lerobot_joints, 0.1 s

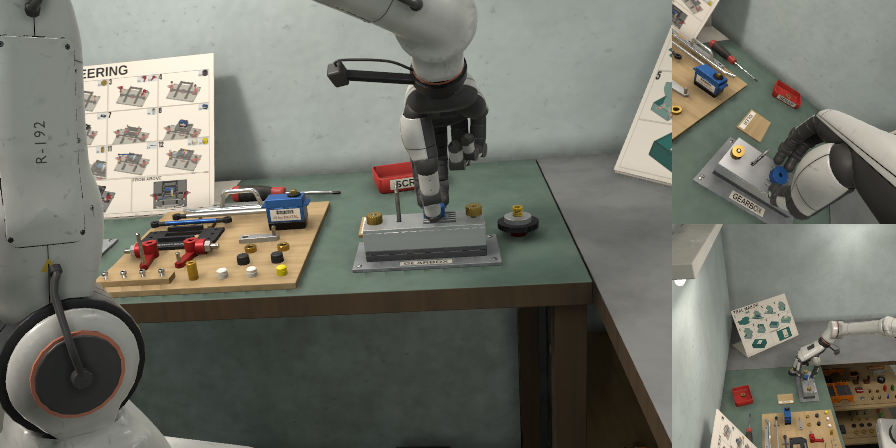R joints 38 2 112 26 53 -86, 544 -227 80, 2 0 -100, 98 19 2, 29, tips 21 41 176, 34 92 178, 9 91 178, -14 57 94, -30 56 84. Torso joints 409. Base. Camera -377 -433 400, 88 33 -34, 31 -94 -11
{"j1.pos": 37.8, "j2.pos": 2.3, "j3.pos": 111.8, "j4.pos": 25.9, "j5.pos": 53.3, "j6.pos": -86.2, "grip.pos": 21, "thumb_x.pos": 21.3, "thumb_y.pos": 40.9, "thumb_z.pos": 176.3, "index_x.pos": 33.8, "index_y.pos": 91.8, "index_z.pos": 177.7, "middle_x.pos": 8.9, "middle_y.pos": 91.1, "middle_z.pos": 177.9, "ring_x.pos": -13.9, "ring_y.pos": 57.1, "ring_z.pos": 93.7, "little_x.pos": -30.1, "little_y.pos": 55.8, "little_z.pos": 84.3, "t1.pos": 408.9, "forward.pos": 0.0, "left.pos": 0.0, "turn_left.pos": 0.0}

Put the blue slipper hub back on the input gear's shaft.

{"j1.pos": 37.8, "j2.pos": 2.3, "j3.pos": 111.8, "j4.pos": 25.9, "j5.pos": 53.3, "j6.pos": -86.2, "grip.pos": 17, "thumb_x.pos": 21.3, "thumb_y.pos": 43.9, "thumb_z.pos": 176.3, "index_x.pos": 33.8, "index_y.pos": 87.8, "index_z.pos": 177.7, "middle_x.pos": 8.9, "middle_y.pos": 86.1, "middle_z.pos": 177.9, "ring_x.pos": -13.9, "ring_y.pos": 57.1, "ring_z.pos": 93.6, "little_x.pos": -29.8, "little_y.pos": 55.9, "little_z.pos": 83.7, "t1.pos": 409.0, "forward.pos": 0.0, "left.pos": 0.0, "turn_left.pos": 0.0}
